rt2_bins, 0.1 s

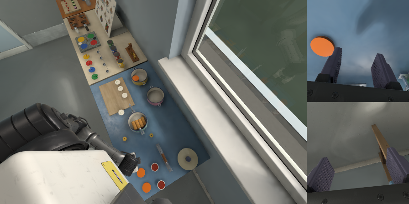R -289 -111 41, 0 0 -100, 42 91 0, 94. L 69 74 65, 0 0 -100, 48 88 0, 54. Base. Head 46 69. Camera 199 40 878, 25 26 -93, 72 -69 0

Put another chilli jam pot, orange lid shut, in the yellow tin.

0 128 128 128 128 128 128 0 122 113 127 128 128 127 75 128 128 128 128 128
